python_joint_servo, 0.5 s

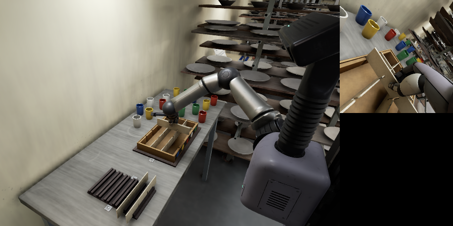R joints 125 33 21 88 -96 -67 125, 548 -345 79, 3 -9 -100, 21 -97 10, 0, tips 13 36 103, 18 49 105, 4 47 103, -10 46 101. Torso joints 769. Base. Camera 150 493 696, 38 -77 -50, -89 -46 4
arm.servo_j([2.183, 0.578, 0.366, 1.542, -1.677, -1.174, 2.184])
arm.gripper.move(0.000)
arm.move_thumb(0.013, 0.036, 0.103)
arm.move_index(0.018, 0.049, 0.105)
arm.move_middle(0.004, 0.047, 0.103)
arm.move_ring(-0.010, 0.046, 0.101)
torso.move(0.769)
base.move(0.000, 0.000, 0.000)

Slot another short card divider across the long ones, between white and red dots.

arm.servo_j([2.174, 0.574, 0.368, 1.530, -1.667, -1.173, 2.173])
arm.move_thumb(0.013, 0.043, 0.101)
arm.move_index(0.017, 0.046, 0.104)
arm.move_middle(0.004, 0.044, 0.102)
